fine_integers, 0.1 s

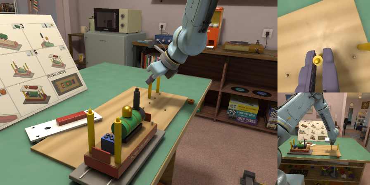R 589 -296 78, 62 -7 -78, -12 -99 0, 10. Camera 326 352 295, 40 -84 -36, -89 -45 4
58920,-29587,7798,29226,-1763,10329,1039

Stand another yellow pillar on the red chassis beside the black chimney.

58918,-29587,8598,29224,-1764,10327,604
